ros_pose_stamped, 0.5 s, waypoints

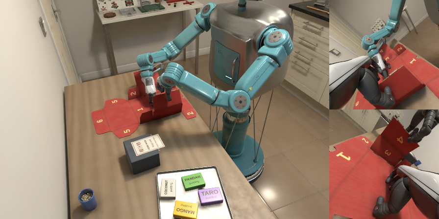R 535 -68 -1, 1 0 -100, 33 94 1, 28, tips 16 17 106, 16 77 107, 6 43 74. L 521 57 114, 0 -12 -99, -1 99 -12, 28, tips 16 -17 107, 16 -77 107, 6 -43 74. Base. Camera 897 910 769, -31 -72 -62, -90 44 -6
right_pose: {position: {x: 0.5349, y: -0.0676, z: -0.0011}, orientation: {x: 0.167, y: 0.986, z: 0.003, w: 0.005}}
right_gripper: {position: 0.0281}
right_thumb: {thumb_x: 0.0160, thumb_y: 0.0172, thumb_z: 0.1064}
right_index: {index_x: 0.0160, index_y: 0.0772, index_z: 0.1073}
right_middle: {middle_x: 0.0061, middle_y: 0.0433, middle_z: 0.0743}
left_pose: {position: {x: 0.5209, y: 0.0568, z: 0.1143}, orientation: {x: -0.004, y: 0.998, z: -0.059, w: 0.001}}
left_gripper: {position: 0.0282}
left_thumb: {thumb_x: 0.0159, thumb_y: -0.0171, thumb_z: 0.1068}
left_index: {index_x: 0.0160, index_y: -0.0773, index_z: 0.1074}
left_middle: {middle_x: 0.0064, middle_y: -0.0433, middle_z: 0.0741}
base: {forward: 0.0000, left: 0.0000, turn_left: 0.000}

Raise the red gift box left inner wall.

right_pose: {position: {x: 0.5345, y: -0.0681, z: -0.0128}, orientation: {x: 0.167, y: 0.986, z: -0.001, w: 0.000}}
right_gripper: {position: 0.0326}
right_thumb: {thumb_x: 0.0159, thumb_y: 0.0160, thumb_z: 0.1075}
right_index: {index_x: 0.0142, index_y: 0.0831, index_z: 0.1095}
right_middle: {middle_x: 0.0064, middle_y: 0.0437, middle_z: 0.0748}
left_pose: {position: {x: 0.4745, y: 0.0670, z: 0.1416}, orientation: {x: -0.024, y: 0.998, z: -0.063, w: 0.000}}
left_gripper: {position: 0.0278}
left_thumb: {thumb_x: 0.0160, thumb_y: -0.0167, thumb_z: 0.1065}
left_index: {index_x: 0.0156, index_y: -0.0773, index_z: 0.1073}
left_middle: {middle_x: 0.0065, middle_y: -0.0437, middle_z: 0.0747}
